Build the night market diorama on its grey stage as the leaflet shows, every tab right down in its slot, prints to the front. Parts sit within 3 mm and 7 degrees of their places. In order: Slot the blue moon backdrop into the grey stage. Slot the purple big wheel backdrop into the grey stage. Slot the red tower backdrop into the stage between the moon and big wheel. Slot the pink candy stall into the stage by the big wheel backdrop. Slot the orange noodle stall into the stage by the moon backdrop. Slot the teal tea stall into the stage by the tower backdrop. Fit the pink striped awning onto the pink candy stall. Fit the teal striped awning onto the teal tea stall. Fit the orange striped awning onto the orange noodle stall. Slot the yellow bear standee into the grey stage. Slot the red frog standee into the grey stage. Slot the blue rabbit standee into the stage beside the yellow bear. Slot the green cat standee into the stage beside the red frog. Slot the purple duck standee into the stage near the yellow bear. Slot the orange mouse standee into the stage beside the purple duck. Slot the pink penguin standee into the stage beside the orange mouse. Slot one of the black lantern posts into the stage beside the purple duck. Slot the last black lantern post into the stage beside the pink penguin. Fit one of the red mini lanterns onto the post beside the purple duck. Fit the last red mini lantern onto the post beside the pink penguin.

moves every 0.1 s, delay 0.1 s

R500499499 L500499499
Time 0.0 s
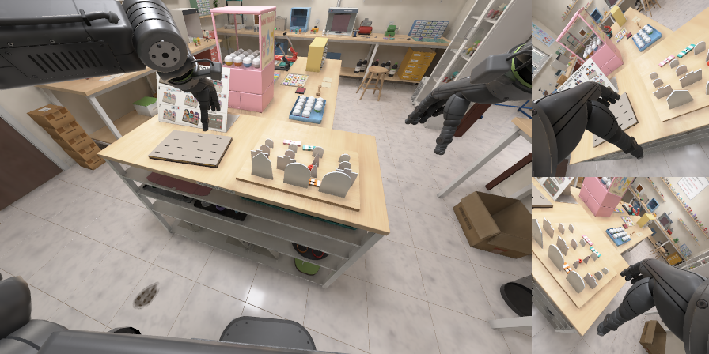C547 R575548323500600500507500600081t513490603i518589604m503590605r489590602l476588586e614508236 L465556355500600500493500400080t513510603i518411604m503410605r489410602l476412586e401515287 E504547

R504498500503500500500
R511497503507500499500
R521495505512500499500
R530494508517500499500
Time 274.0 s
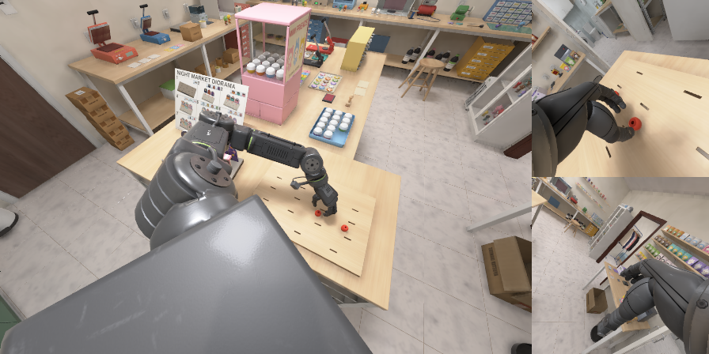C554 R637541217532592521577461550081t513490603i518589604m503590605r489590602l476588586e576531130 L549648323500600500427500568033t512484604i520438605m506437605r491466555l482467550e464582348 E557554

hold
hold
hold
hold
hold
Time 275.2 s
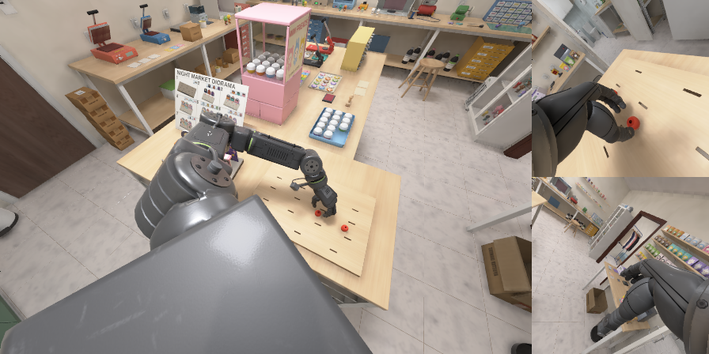C554 R637541217532592521577461550081t513490603i518589604m503590605r489590602l476588586e575531130 L549649322500600500427500568033t512484604i520438605m506437605r491466555l482467550e464582348 E557554

L498513500
L499514500
L499512500
L499510500
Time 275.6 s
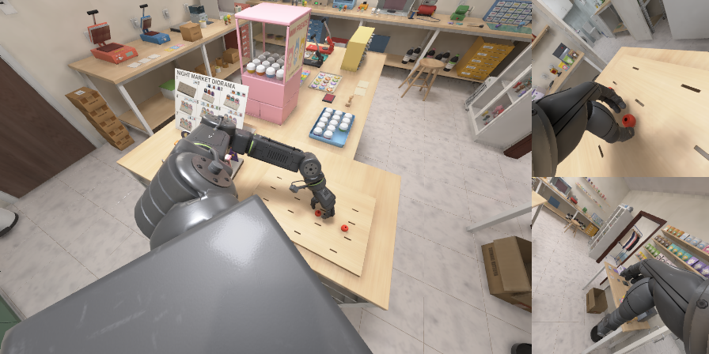C554 R637541217532592521577461550081t513490603i518589604m503590605r489590602l476588586e575531130 L549653322500600500427500568033t512484604i520438605m506437605r491466555l482467550e465584347 E557554

L499507500
L499505499
hold
hold
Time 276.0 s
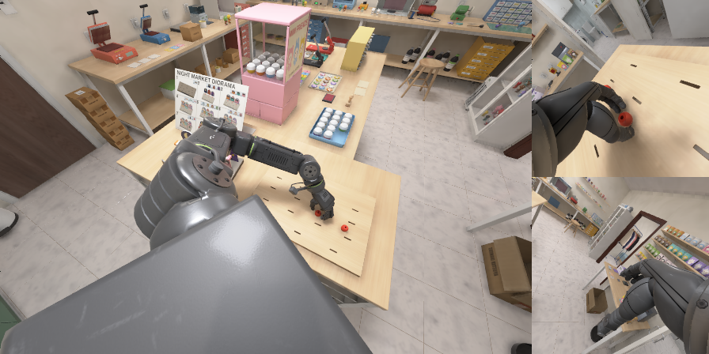C554 R637541217532592521577461550081t513490603i518589604m503590605r489590602l476588586e575531130 L549655322500600500427500568033t512484604i520438605m506437605r491466555l482467550e465585347 E557554

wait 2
Lt500495500i500505500m500505500
L499499500
Lt500495500i500505500m500505500
Lt500496500i500505500m500506500
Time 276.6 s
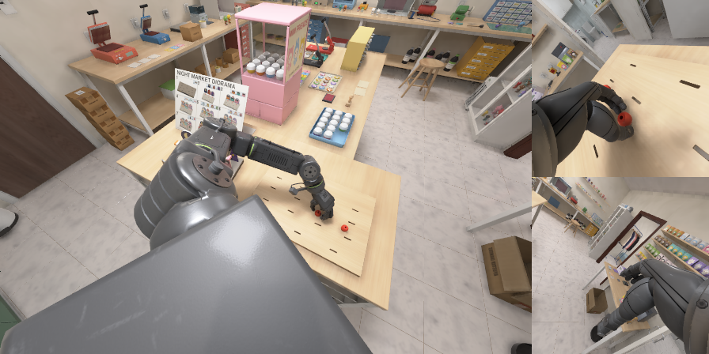C554 R637541217532592521577461550081t513490603i518589604m503590605r489590602l476588586e575531130 L549655322500600500427500568025t513480604i520442605m506442605r491466555l482467550e465585347 E557554

Lt500496500i500505500m500506500
Lt500496500i500505500m500506500
Lt500501500i500505500m500500499
Lt500498500i500501500m500502499
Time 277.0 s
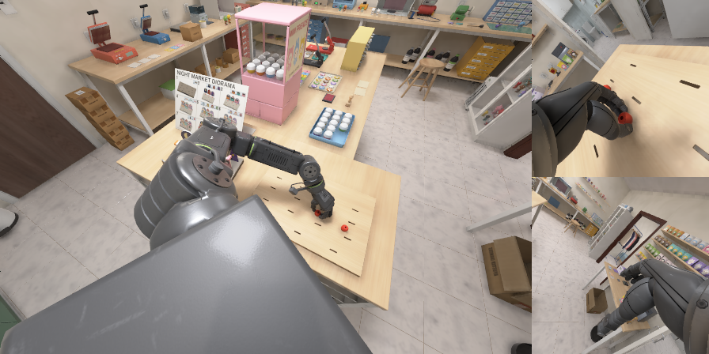C554 R637541217532592521577461550081t513490603i518589604m503590605r489590602l476588586e575531130 L549655322500600500427500568019t513478605i520446605m506446606r491466555l482467550e465585347 E557554

Lt501492498i499502499m499505498
Lt501485496i499504498m499507498r500500498l500500498
L499499500t501487497l501500498
L499497500r500500498
